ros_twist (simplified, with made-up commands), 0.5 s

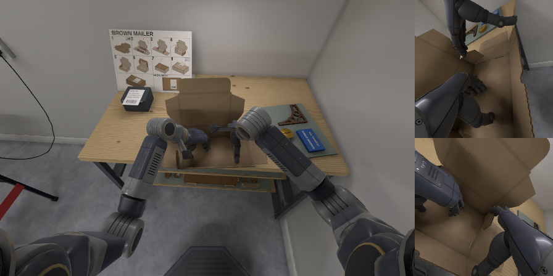R 495 -100 924, -13 0 -99, 99 4 -13, 96, tips 15 -36 106, 21 130 107, 4 132 107, -13 131 104, -31 125 84. L 506 33 867, 1 0 -100, -54 84 -1, 54, tips 15 -12 124, 21 -81 125, 4 -81 125, -12 -82 122, -28 -84 109. Base. Head 0 52. Camera 104 -1 1474, 62 0 -79, 0 -100 0

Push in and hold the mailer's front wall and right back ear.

right_twist: {linear: {x: -0.024, y: -0.001, z: -0.052}, angular: {x: 0.02, y: -0.47, z: 0.01}}
right_gripper: {position: 0.096}
right_thumb: {thumb_x: 0.000, thumb_y: 0.000, thumb_z: 0.000}
right_index: {index_x: 0.000, index_y: 0.000, index_z: 0.000}
right_middle: {middle_x: 0.000, middle_y: -0.001, middle_z: 0.002}
right_ring: {ring_x: 0.000, ring_y: 0.000, ring_z: 0.000}
right_little: {little_x: 0.000, little_y: 0.000, little_z: 0.000}
left_twist: {linear: {x: -0.001, y: 0.000, z: 0.001}, angular: {x: 0.00, y: 0.00, z: 0.00}}
left_gripper: {position: 0.038}
left_thumb: {thumb_x: -0.001, thumb_y: -0.002, thumb_z: 0.000}
left_index: {index_x: -0.002, index_y: 0.001, index_z: 0.000}
left_middle: {middle_x: 0.002, middle_y: 0.001, middle_z: -0.001}
left_ring: {ring_x: 0.000, ring_y: 0.000, ring_z: 0.000}
left_little: {little_x: 0.000, little_y: 0.000, little_z: 0.000}
cmd_vel: {linear: {x: 0.000, y: 0.000}, angular: {z: 0.000}}
head: {pan: 0.00, tilt: 0.00}
